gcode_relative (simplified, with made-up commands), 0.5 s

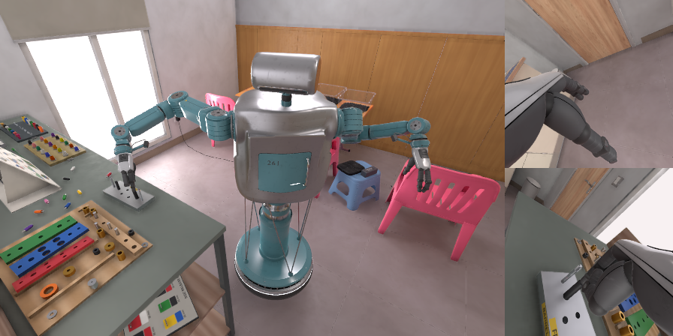R 165 -591 72, 27 7 -96, 93 26 28, 0, tips 21 44 80, 16 53 126, 6 44 74. L 144 543 49, 0 0 -100, -100 0 0, 96, tips 15 12 123, 21 -106 124, 4 -106 125. Base. Camera 951 -137 676, -83 2 -56, 3 100 -1

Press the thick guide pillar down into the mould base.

T1 G91 G1 X-0.4 Y-0.1 Z-3.4
T1 M100 (index) 0.7 -5.2 -1.4
